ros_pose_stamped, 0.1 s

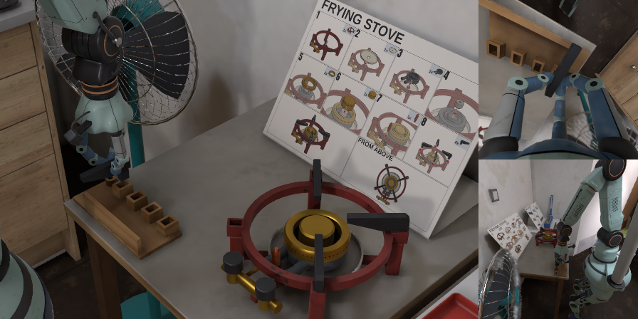R 250 165 91, 0 0 -100, -19 98 0, 6, tips 0 -16 146, 8 6 143, -3 6 145. Base. Camera 4 -892 909, 34 72 -61, 90 -43 -1
pose: {position: {x: 0.2501, y: 0.1647, z: 0.0914}, orientation: {x: 0.094, y: -0.996, z: -0.002, w: 0.000}}
gripper: {position: 0.0059}
thumb: {thumb_x: 0.0000, thumb_y: -0.0159, thumb_z: 0.1459}
index: {index_x: 0.0081, index_y: 0.0061, index_z: 0.1426}
middle: {middle_x: -0.0026, middle_y: 0.0063, middle_z: 0.1450}
base: {forward: 0.0000, left: 0.0000, turn_left: 0.000}

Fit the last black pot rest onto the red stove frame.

pose: {position: {x: 0.2616, y: 0.1448, z: 0.1018}, orientation: {x: -0.053, y: -0.999, z: -0.005, w: 0.001}}
gripper: {position: 0.0102}
thumb: {thumb_x: 0.0000, thumb_y: 0.0056, thumb_z: 0.1333}
index: {index_x: -0.0104, index_y: -0.0059, index_z: 0.1286}
middle: {middle_x: 0.0177, middle_y: -0.0114, middle_z: 0.1265}
